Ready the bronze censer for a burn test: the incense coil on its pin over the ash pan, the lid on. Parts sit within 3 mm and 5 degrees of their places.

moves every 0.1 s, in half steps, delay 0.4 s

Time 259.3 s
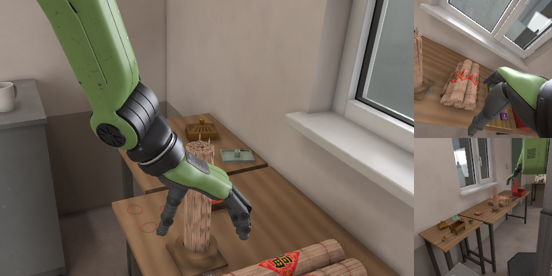C526 R503598373500600500598500517096t515488623i521606624m504606625r487607622e457484346

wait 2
Ri501500500r500489501
Ri502500500m501500500r500458494
Ri502500500m502500500r502437467
Rm502500500r503449447
Rr502478457
Rr501496479
Rr500499493
Rr500500495
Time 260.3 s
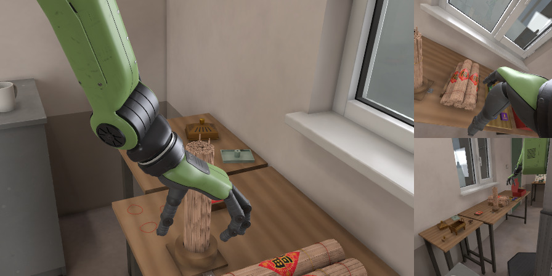C526 R503598373500600500598500517096t515488623i523605624m505606625r488563614e457484346

R500494500500496500500
R500484500499488502500
R500472500499480502500
R500462500499472502500
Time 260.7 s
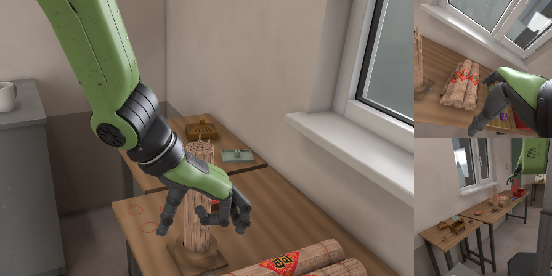C526 R503598373500600500598500517096t515488623i523606624m506606625r490539570e457484346

R500456500501466503500
R500454500502464501500
R500458500501466498500
R497464501501468498500
